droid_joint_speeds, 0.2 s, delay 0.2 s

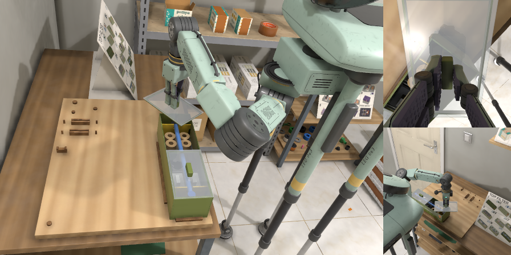R joints -55 103 63 130 -119 -100 -28, 533 -79 180, -3 -2 -100, -80 -60 3, 13. Torso joints 605. Base. Camera 730 754 779, -24 -74 -63, -97 18 16

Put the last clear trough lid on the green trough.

[-0.25, 0.03, 0.03, 0.05, -0.04, 0.04, 0.88, 1.00, -0.002, 0.000, 0.000, 0.00]
